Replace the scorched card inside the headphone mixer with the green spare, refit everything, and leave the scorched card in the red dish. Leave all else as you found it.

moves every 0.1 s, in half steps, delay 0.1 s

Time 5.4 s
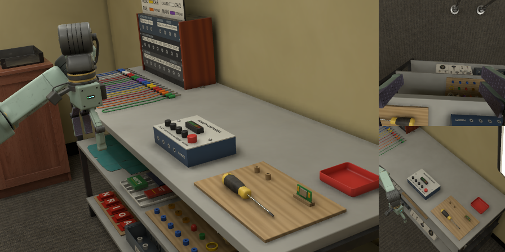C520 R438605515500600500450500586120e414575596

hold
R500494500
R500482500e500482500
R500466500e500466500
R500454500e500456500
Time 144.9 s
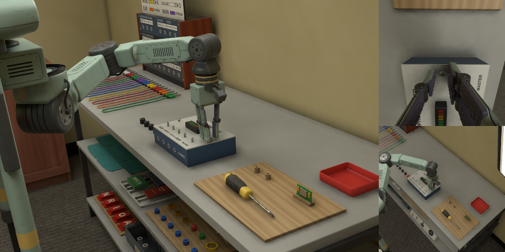C520 R508626572500600500411500454021e433577620

hold
R500500500502500500478
hold
R500500500500500500500
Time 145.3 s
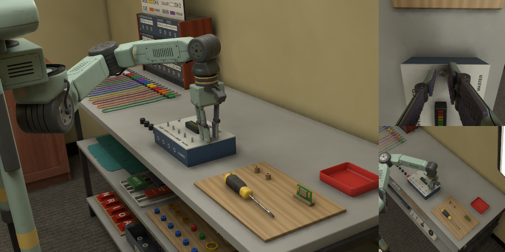C520 R508626572500600500411500454018e433577620

hold
hold
hold
hold
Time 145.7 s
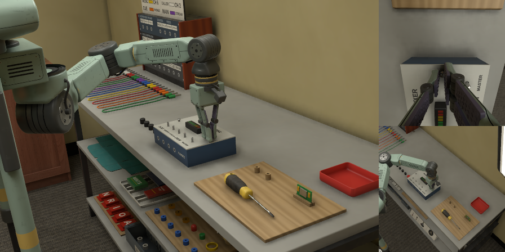C520 R508626572500600500411500454007e433577620

hold
hold
hold
R500496500
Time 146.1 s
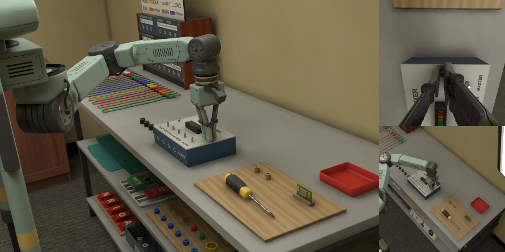C520 R508626572500600500411500454006e433577620

R500490500
R500486500
R500482500
R500480500
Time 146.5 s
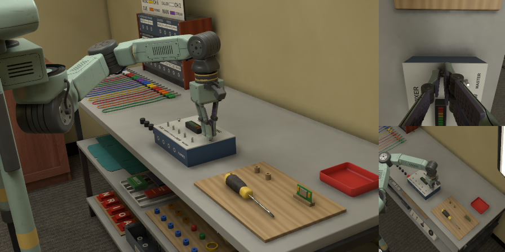C520 R508624572500600500411500454006e433576620

R500482500
R500488500
hold
hold
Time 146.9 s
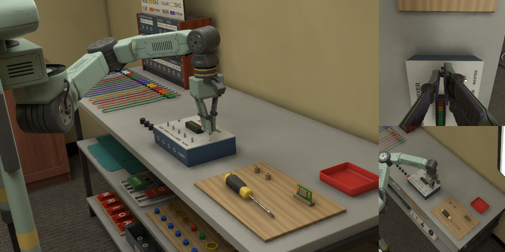C520 R508621572500600500411500454006e433574619

hold
R513504485
R527506467
R543510447
R555514429e577504467
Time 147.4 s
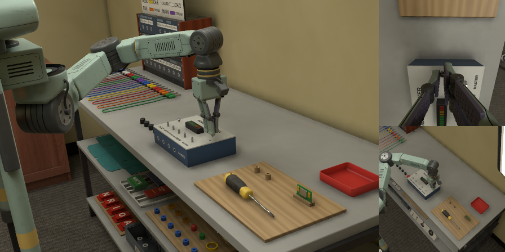C520 R512622567500600500411500454006e440573616

R564514421e586504457
R566514416e590504448
R568514414
R565516417
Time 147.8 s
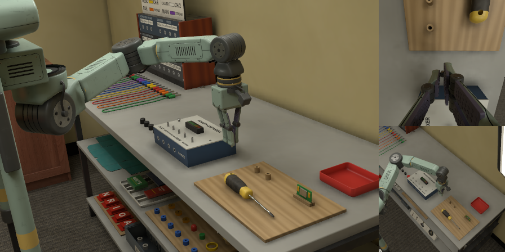C520 R526625550499600500411499454006e460574606

R565516417
R559512426
R544510442
R528506462
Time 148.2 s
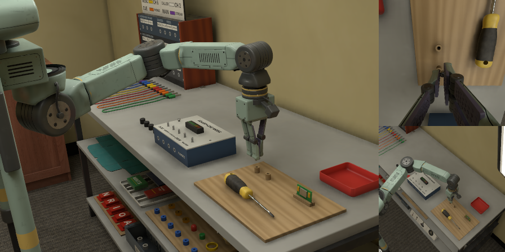C520 R538628535499600500411499454006e472575595

R514504482
hold
hold
hold
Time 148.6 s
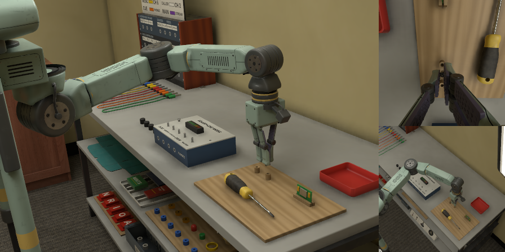C520 R542629530500600500411500454006e476575591

hold
R503510495
R506518490
R506520492
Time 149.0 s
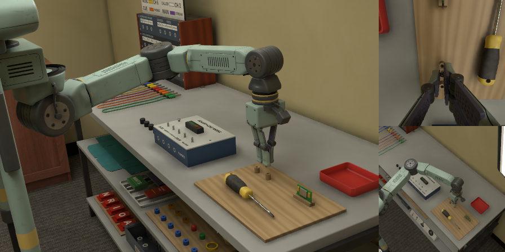C520 R542630529500600500411500454006e476575590

R503516497
R500512500
R500512500
R500516500
